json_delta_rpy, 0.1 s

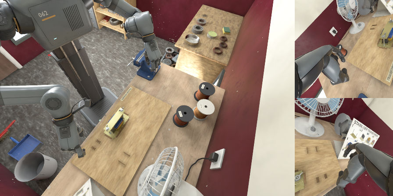R 574 -284 185, 0 0 -100, 82 -57 0, 32, tips 17 13 110, 27 79 110, 6 44 75, -13 40 67. L 506 207 230, 0 0 -100, -97 26 0, 9, tips 17 -28 108, 26 -65 109, 6 -43 74, -13 -40 67. Camera 840 -206 790, -32 40 -86, 72 69 5

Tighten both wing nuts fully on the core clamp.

{"done": true}
